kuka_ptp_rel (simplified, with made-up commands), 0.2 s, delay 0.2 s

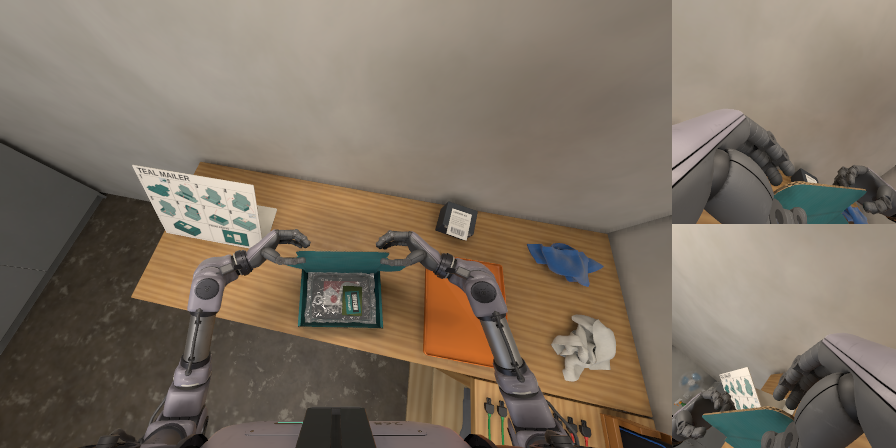R joints -19 30 130 90 -49 26, 360 -124 1111, -16 97 -20, 99 16 -3, 30, tips 15 24 124, 22 69 125, 5 69 125, -13 70 122, -33 70 109. L joints -16 17 130 80 -60 28, 363 87 1110, -19 -96 -21, -98 19 2, 30, tips 15 -24 124, 23 -70 125, 5 -69 125, -13 -69 122, -33 -71 109. Torso joints 598. Base. Head 0 69. Camera 216 0 1686, 36 0 -93, 0 -100 0

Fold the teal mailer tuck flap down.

R: GRIP(18.7)
R: SET_thumb({thumb_x 0.0, thumb_y 1.0, thumb_z 0.0})
R: SET_index({index_x -0.1, index_y -2.3, index_z 0.0})
R: SET_middle({middle_x 0.0, middle_y -2.7, middle_z 0.0})
R: SET_ring({ring_x 0.2, ring_y -2.6, ring_z 0.0})
R: SET_little({little_x 0.4, little_y -2.8, little_z 0.0})
L: GRIP(20.4)
L: SET_thumb({thumb_x 0.0, thumb_y -1.2, thumb_z 0.0})
L: SET_index({index_x -0.1, index_y 2.3, index_z 0.0})
L: SET_middle({middle_x 0.0, middle_y 2.4, middle_z 0.0})
L: SET_ring({ring_x 0.2, ring_y 2.6, ring_z 0.0})
L: SET_little({little_x 0.4, little_y 2.8, little_z 0.0})
